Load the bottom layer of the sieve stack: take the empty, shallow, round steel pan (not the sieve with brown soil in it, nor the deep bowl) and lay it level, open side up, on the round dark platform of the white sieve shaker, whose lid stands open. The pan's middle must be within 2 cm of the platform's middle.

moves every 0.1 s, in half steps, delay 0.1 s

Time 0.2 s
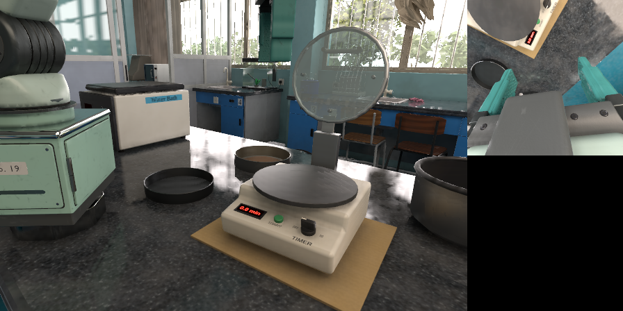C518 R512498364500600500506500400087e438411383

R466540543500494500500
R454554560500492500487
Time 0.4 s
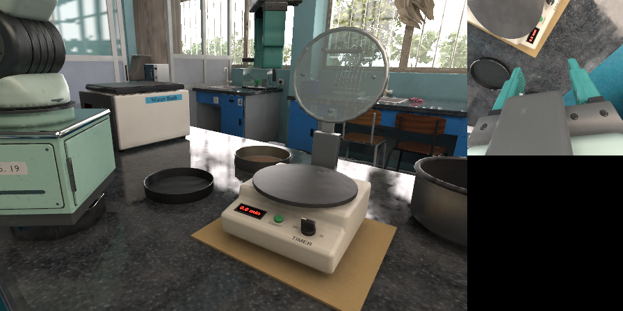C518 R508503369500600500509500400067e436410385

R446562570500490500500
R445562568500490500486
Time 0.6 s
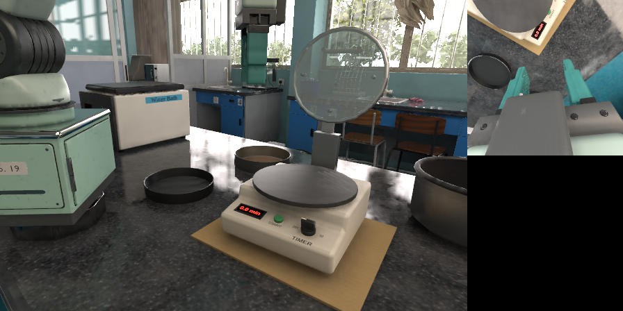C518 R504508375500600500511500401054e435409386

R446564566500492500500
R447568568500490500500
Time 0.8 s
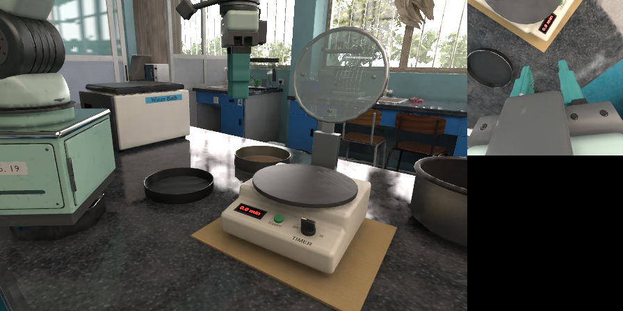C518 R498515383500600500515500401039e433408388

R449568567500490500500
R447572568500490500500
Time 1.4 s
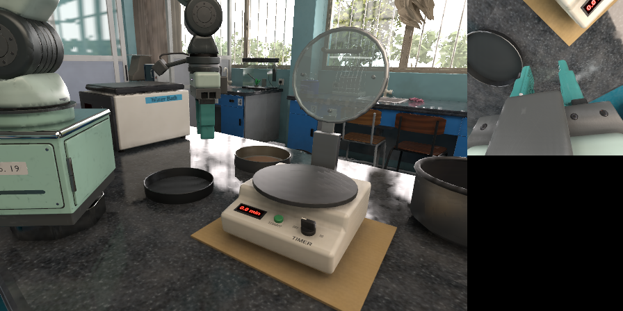C518 R481539404500600500527500404039e438410395

R455584556500490500500
R462586550500490500500
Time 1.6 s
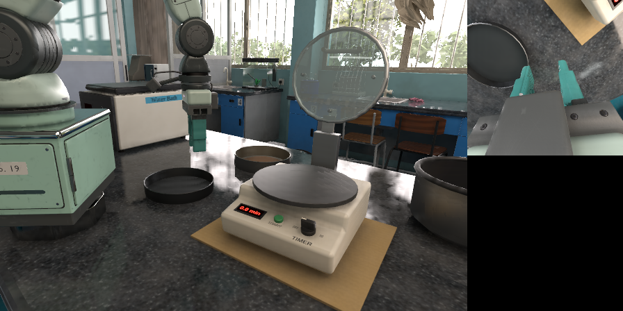C518 R476548411500600500530500405039e443413400

R467588541500490500500
R474584531500492500500
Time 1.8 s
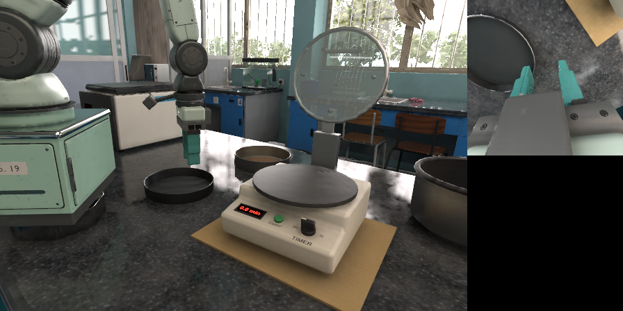C518 R472558416500600499534500406039e450419407

R483572519500492500500
R492552510502492501500
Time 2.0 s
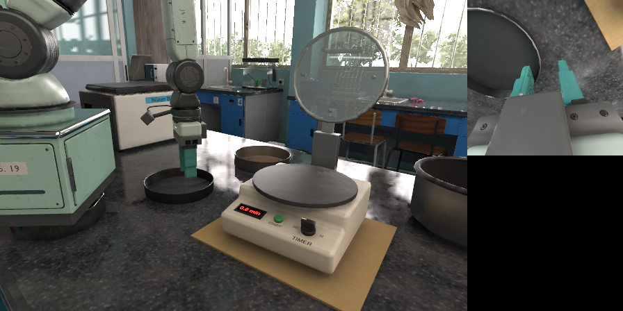C518 R469567419500600499537499407039e457426414

R499528504
R500512500
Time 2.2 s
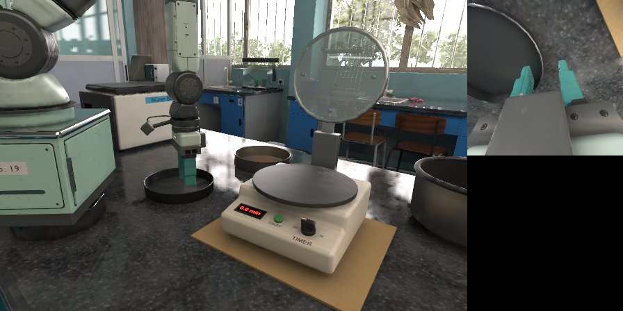C518 R469572419499600500539500408039e461431417

hold
hold
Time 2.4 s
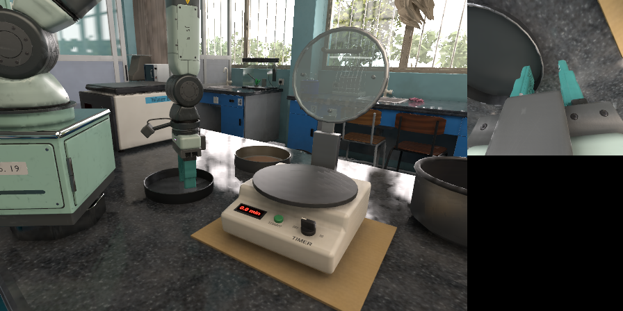C518 R469573420500600500539500408039e462433417

R500502500
R501516504
R499532508
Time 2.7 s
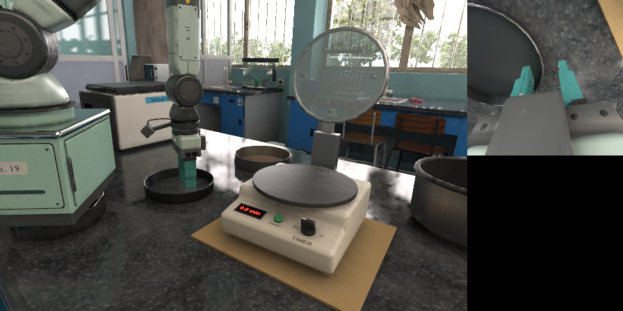C518 R469573420500600500539500408039e463433417

R499544508
R500548506
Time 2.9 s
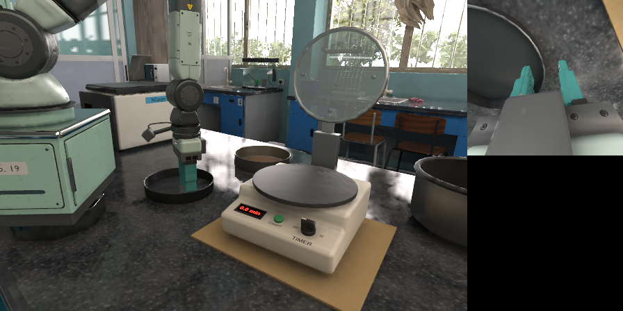C518 R469576420499600500539500408039e465436419

R499540502
R500528500
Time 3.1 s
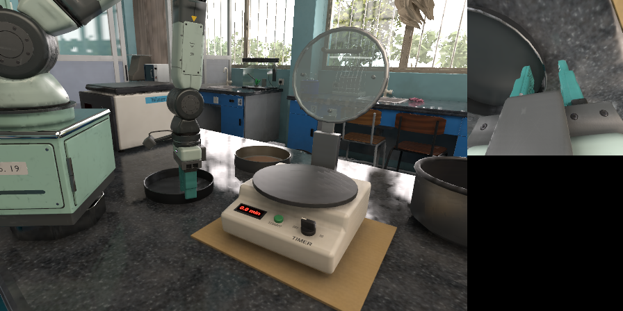C518 R469582421499600500539500408039e468441421

R500514500
hold
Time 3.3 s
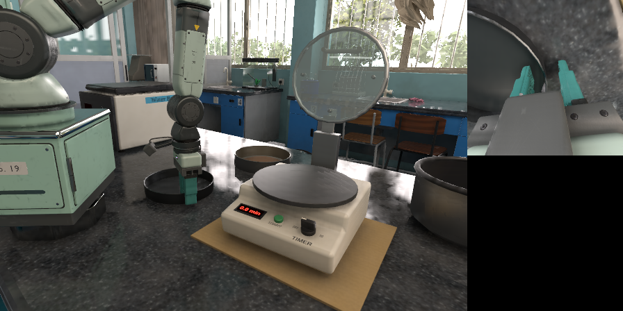C518 R469585421499600500539500408039e470445422

hold
R500500500498500499460
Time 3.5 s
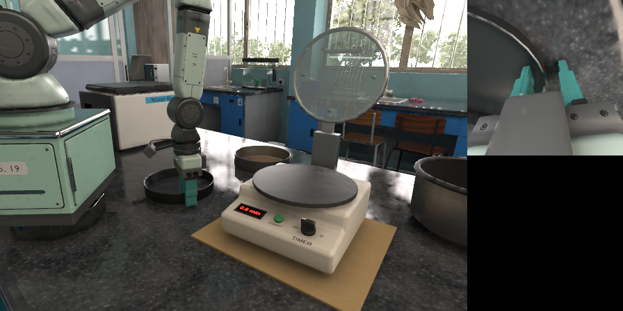C518 R469586421500600500539500408039e470445423

hold
hold
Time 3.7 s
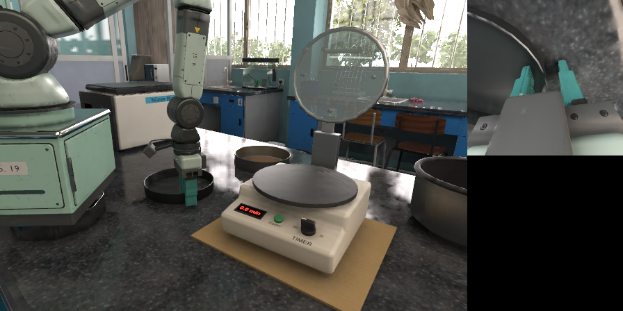C518 R469585421500600500539500408039e470445423

hold
hold
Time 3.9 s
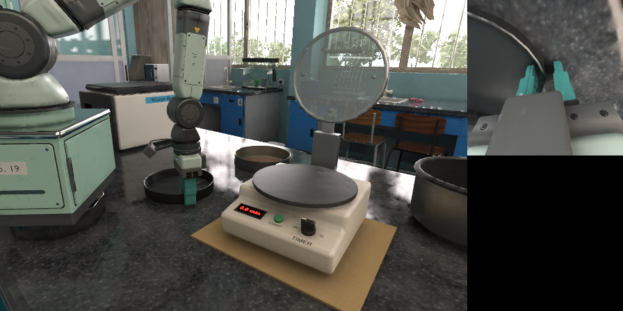C518 R469586421500600499539499408020e470445424

hold
R500498500500500500500
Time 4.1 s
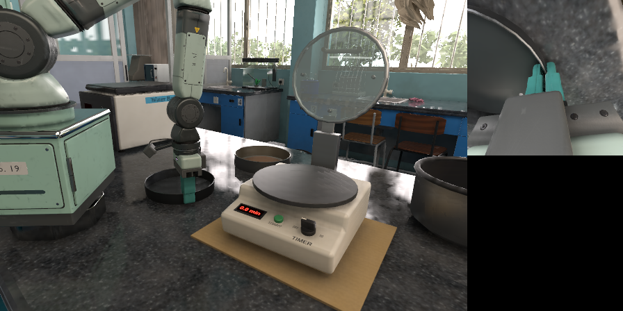C518 R469585421500600500540500408007e470445423

R499488502504500501500
R499474502508500503500
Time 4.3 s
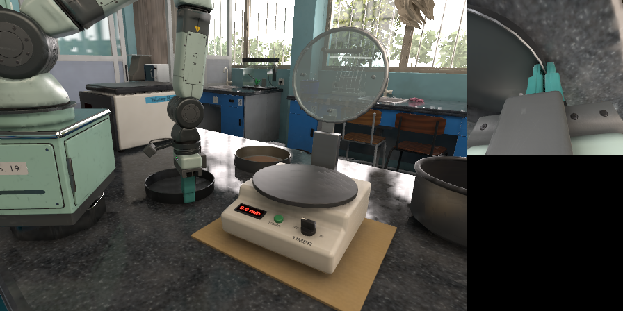C518 R469585421499600502540502408006e470445421

R499456504508500503500
R499444502506500502500
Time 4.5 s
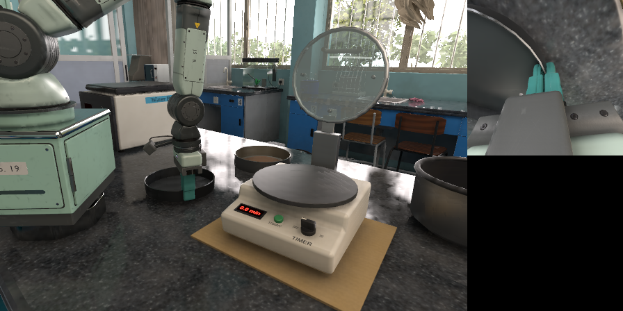C518 R468582422498600504540504408006e470442417

R500450500504500501500
R500464500
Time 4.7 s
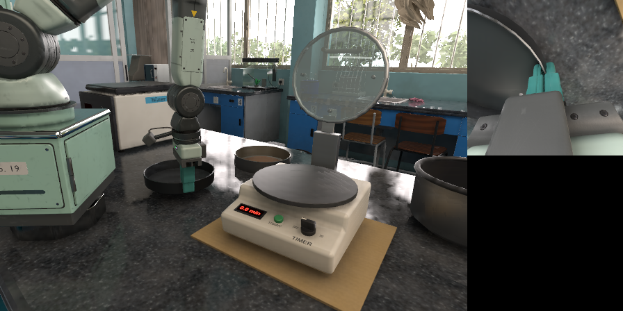C518 R468576422498600506540506408006e467436413

R500482500
R500494500
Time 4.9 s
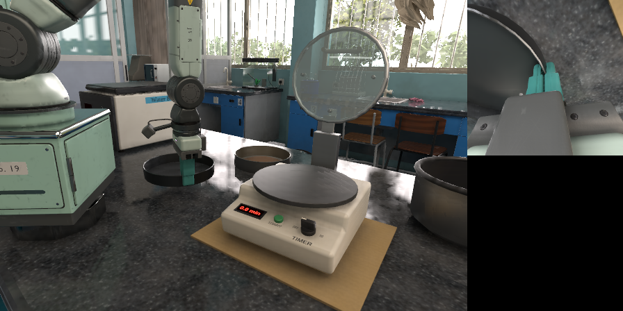C518 R468572422497600506540507408006e464433411

hold
R500498500502500501500
hold
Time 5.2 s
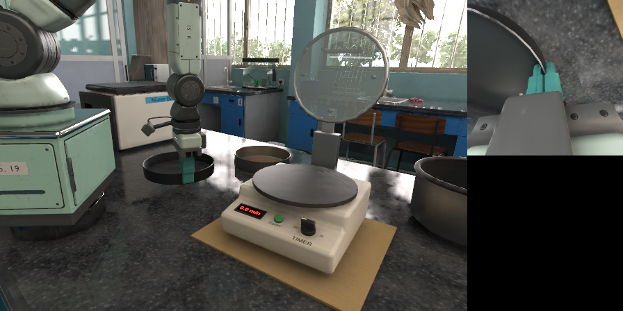C518 R468572422497600506540507408006e464432411

hold
R520486498
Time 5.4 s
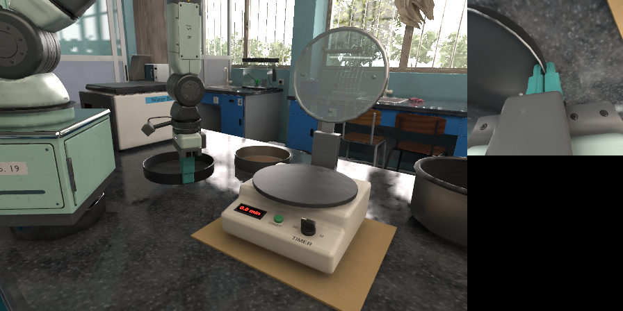C518 R468572422497600506540507408006e464432410

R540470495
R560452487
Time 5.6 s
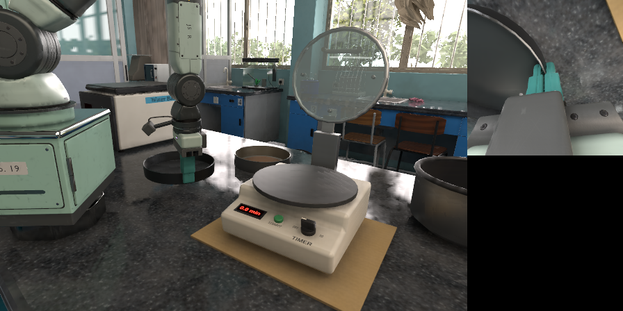C518 R470571421497600506540507408006e464431409

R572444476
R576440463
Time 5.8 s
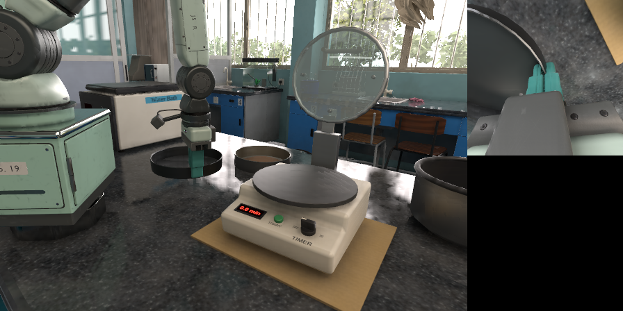C518 R476566420497600506540507409005e461428404

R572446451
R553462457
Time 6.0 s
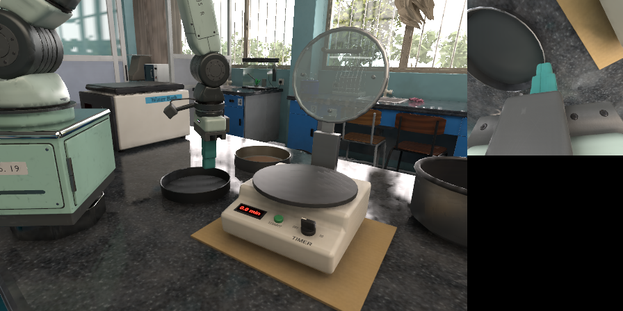C518 R485559416497600507539507408000e459425397

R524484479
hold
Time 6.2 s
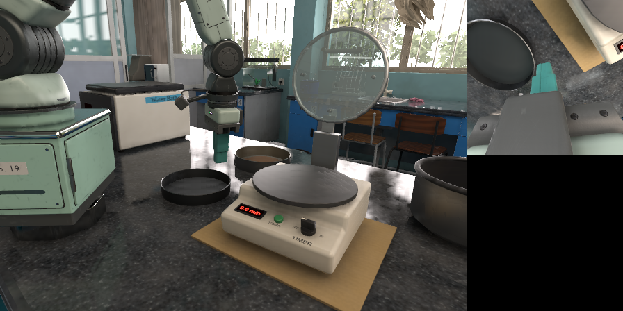C518 R491554411497600507539508408000e458423391

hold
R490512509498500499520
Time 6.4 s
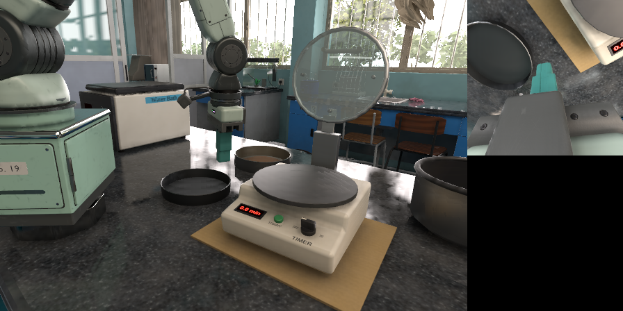C518 R492554410497600507540508408000e458423391

R479524518496500499540
R466540526496500499500
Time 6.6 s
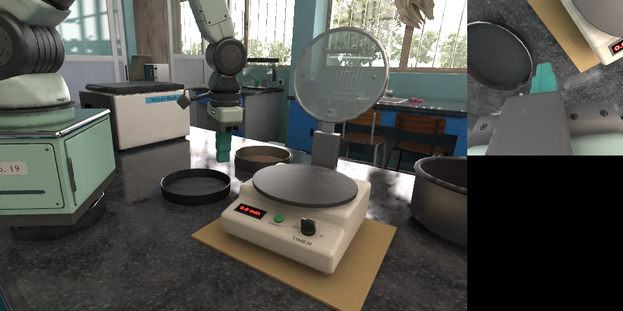C518 R491555411497600506540507408000e458424392

R459554534494500498500
R464556530494500498500
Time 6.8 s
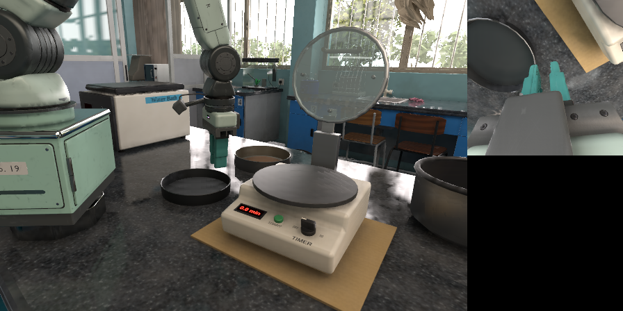C518 R487559414498600505540506408025e460425397

R473552522495500496500
R485542514495500496500
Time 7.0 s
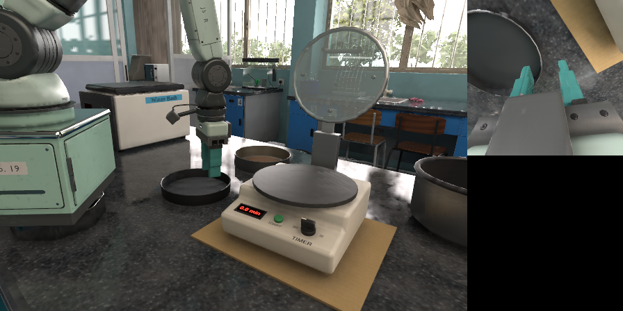C518 R483565418498600503540503408040e462429405

R492528506
R497514501498500499500
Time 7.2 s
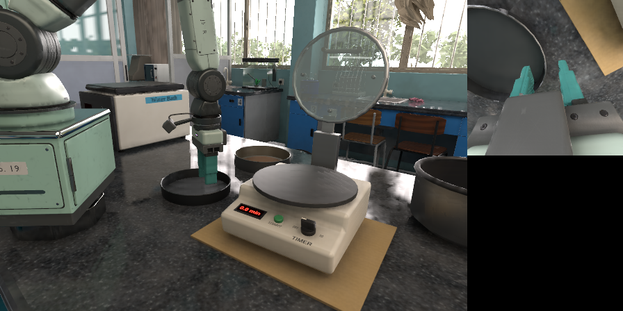C518 R481570419500600501540501408040e464432411

hold
hold
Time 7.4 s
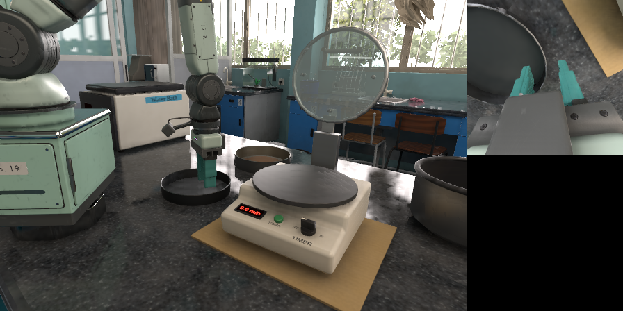C518 R481572419500600500540500408040e465434412

hold
R500518500
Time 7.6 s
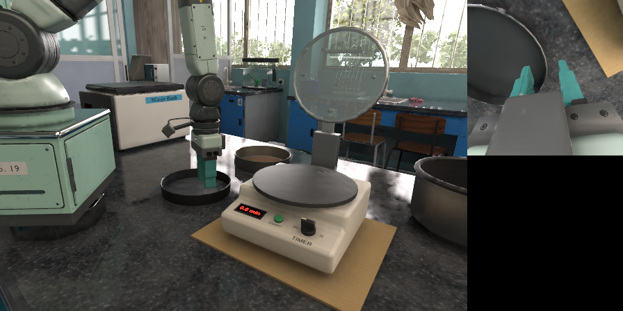C518 R481572419500600500540500408040e465434413

R500538500
R500548500
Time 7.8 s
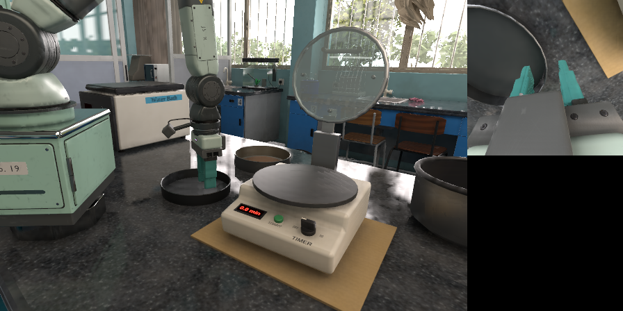C518 R481574419500600500540500408040e466435413

R500550500
R498540499
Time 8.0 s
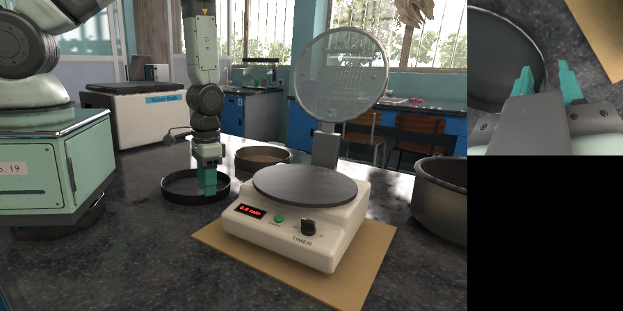C518 R481580419500600500540500408040e470442416

R500526500
R502514501
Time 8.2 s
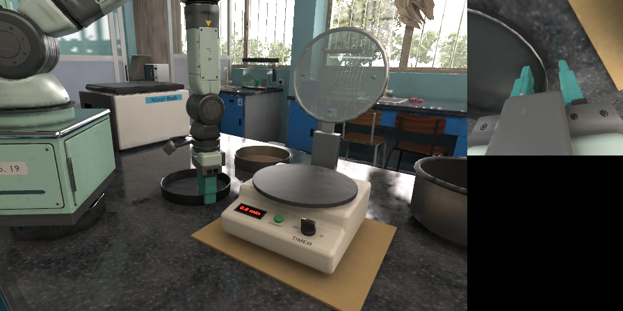C518 R481584419500600500540500408040e471444416

hold
hold
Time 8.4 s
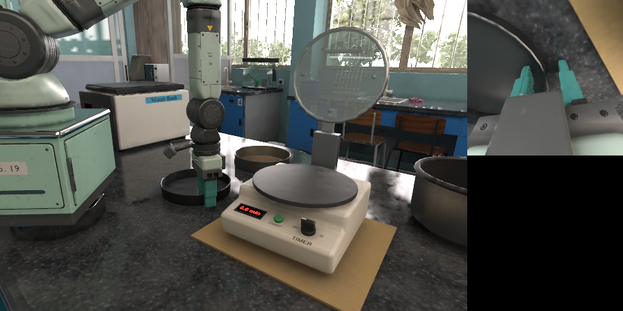C518 R481586419500600500540500408040e472446417

R500498500500500500460
hold
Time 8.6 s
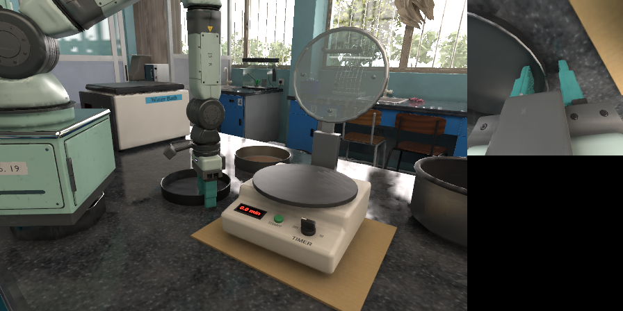C518 R481586419500600500540500408040e472446417

hold
hold
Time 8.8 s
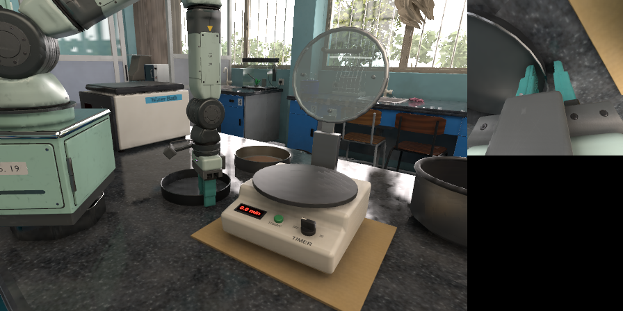C518 R481585419500600500540500408013e472446417

hold
hold
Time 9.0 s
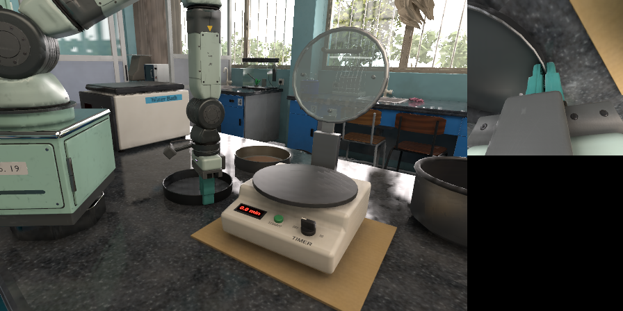C518 R481585420500600501540501408007e472446417

R499500497
R498490499504500501500
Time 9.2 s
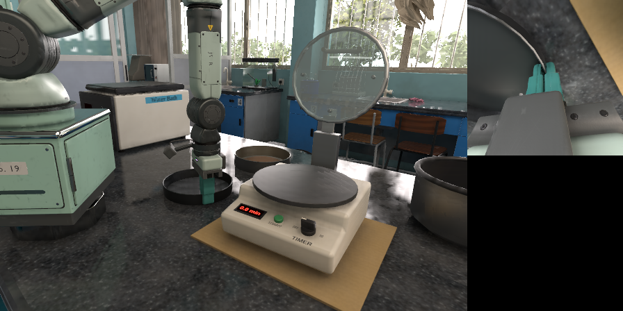C518 R481585420499600502540502408006e473445415

R500474500507500505500
R501456504508498503500
